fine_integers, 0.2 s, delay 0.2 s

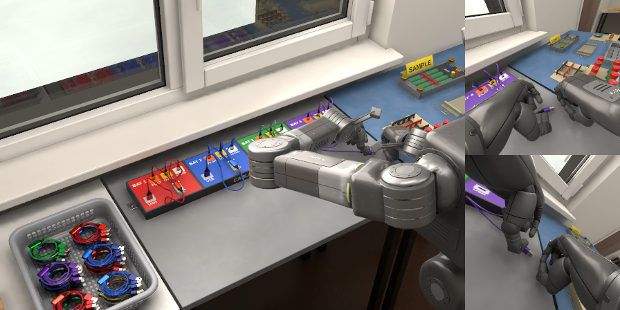R 428 -159 9, 23 -11 -97, 87 -43 25, 0, tips 17 39 105, 20 51 107, 7 44 68, -10 41 60, -22 40 55. L 458 -109 34, -29 -44 -85, -83 55 0, 11, tips 18 -28 107, 18 -66 108, 6 -43 74, -10 -40 67, -21 -39 60. Base. Camera -462 888 1160, 64 -38 -67, -51 -86 0
42768,-15918,851,24764,15455,2029,0,1743,3932,10538,2005,5091,10721,652,4430,6822,-994,4143,6019,-2172,4041,5458,45804,-10877,3389,12444,-23186,3534,1110,1786,-2843,10686,1789,-6561,10784,612,-4345,7405,-1027,-4017,6650,-2132,-3932,6007,0,0,0

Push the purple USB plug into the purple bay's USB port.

44018,-14489,1417,25689,14725,2901,55,1776,4091,10517,2019,4927,10633,655,4429,6743,-1003,4135,6024,-2074,4037,5402,45824,-10860,3374,12445,-23192,3534,1100,1783,-2851,10685,1788,-6564,10779,609,-4333,7390,-1042,-4034,6715,-2101,-3942,6015,5,12,3
